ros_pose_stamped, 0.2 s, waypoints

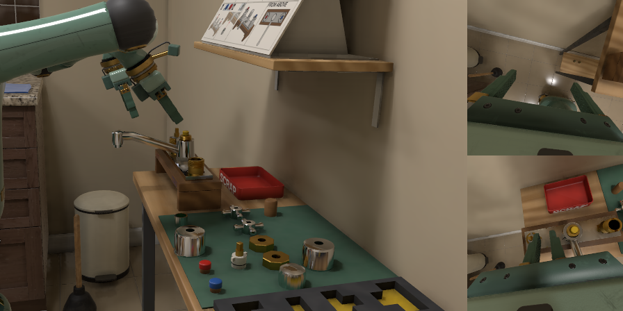R 540 12 154, 58 2 -82, 3 -100 0, 19. L 473 309 119, 34 -1 -94, 0 -100 0, 110. Base. Camera 298 -1183 385, 30 92 -25, 95 -30 4
right_pose: {position: {x: 0.5403, y: 0.0121, z: 0.1543}, orientation: {x: -0.953, y: -0.016, z: -0.303, w: 0.005}}
right_gripper: {position: 0.0190}
left_pose: {position: {x: 0.4733, y: 0.3089, z: 0.1194}, orientation: {x: 0.985, y: -0.002, z: 0.174, w: 0.002}}
left_gripper: {position: 0.1100}
base: {forward: 0.0000, left: 0.0000, turn_left: 0.000}

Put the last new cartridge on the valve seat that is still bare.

right_pose: {position: {x: 0.5302, y: -0.0373, z: 0.1578}, orientation: {x: -0.952, y: -0.037, z: -0.302, w: 0.012}}
left_pose: {position: {x: 0.4733, y: 0.3084, z: 0.1197}, orientation: {x: 0.985, y: -0.002, z: 0.174, w: 0.001}}
base: {forward: 0.0000, left: 0.0002, turn_left: 0.000}
